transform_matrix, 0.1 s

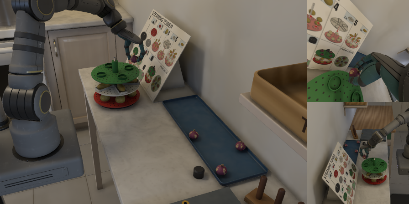R 445 247 182, 0 0 -100, 81 -59 0, 26, tips 13 19 105, 18 57 106, 4 57 105. Base. Camera 145 -779 639, 29 80 -53, 94 -34 1
matrix: 0.591 0.807 0.002 0.445 0.807 -0.591 -0.001 0.247 0.000 0.002 -1.000 0.182; gripper: 0.026; thumb: 0.013 0.019 0.105; index: 0.018 0.057 0.106; middle: 0.004 0.057 0.105
base: 0.000 0.000 0.000

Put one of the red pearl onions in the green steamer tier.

matrix: 0.591 0.807 -0.002 0.431 0.807 -0.591 0.002 0.279 0.001 -0.002 -1.000 0.159; gripper: 0.011; thumb: 0.014 0.026 0.104; index: 0.017 0.052 0.105; middle: 0.004 0.054 0.105
